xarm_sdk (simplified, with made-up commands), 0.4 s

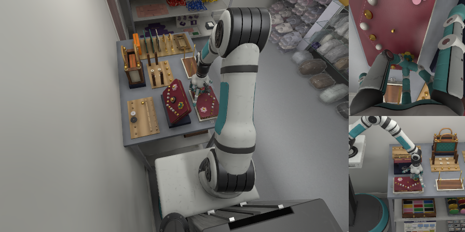R 580 -99 63, 0 0 -100, 71 70 0, 0, tips 0 -6 132, 108 -35 134, 6 5 134, -6 5 133, -109 -36 133. Base. Head -12 60. Camera 8 173 825, 49 -10 -87, -21 -98 0
arm.set_servo_cartesian([579.8, -98.8, 62.6, -179.9, -0.1, 134.8])
arm.set_gripper_position(0)
arm.move_thumb(0.0, -6.0, 131.7)
arm.move_index(107.8, -35.0, 133.8)
arm.move_middle(5.9, 5.1, 133.5)
arm.move_ring(-6.2, 5.0, 133.0)
arm.move_little(-108.9, -35.7, 132.7)
base.move(0.0, 0.0, 0.0)
head.move(-11.8, 60.0)

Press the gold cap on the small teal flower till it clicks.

arm.set_servo_cartesian([579.3, -98.9, 49.2, -179.9, -0.1, 134.8])
arm.move_thumb(0.0, -3.5, 131.4)
arm.move_index(106.1, -34.4, 134.7)
arm.move_middle(3.1, 2.8, 131.1)
arm.move_ring(-3.2, 3.8, 130.8)
arm.move_little(-105.5, -34.8, 134.9)
base.move(0.2, 0.0, 0.0)
